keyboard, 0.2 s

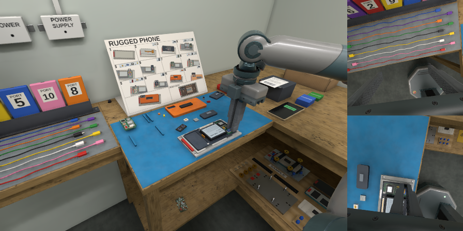R 202 355 456, 0 100 0, 53 0 -85, 8. L -455 158 237, 0 100 0, 88 0 47, 128. Base. Head -28 34. Camera 384, 0 56 83, 100 0 0

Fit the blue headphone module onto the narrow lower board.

R> z10
